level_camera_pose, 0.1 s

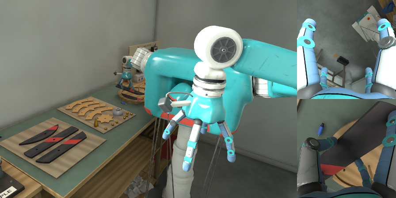R -145 552 1453, -5 99 -10, 62 11 78, 51, tips 0 -32 123, 87 0 116, 0 33 123, -86 0 117. L 124 261 357, 0 100 0, -89 0 46, 126, tips 0 73 123, 73 0 123, 0 -73 123, -73 0 123. Base. Camera 1504, 3 40 92, 100 -7 0
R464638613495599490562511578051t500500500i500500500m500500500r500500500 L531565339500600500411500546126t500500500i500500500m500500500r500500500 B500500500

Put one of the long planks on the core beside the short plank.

R472639623495599489553512584037t500513495i495500503m500479493r504500502
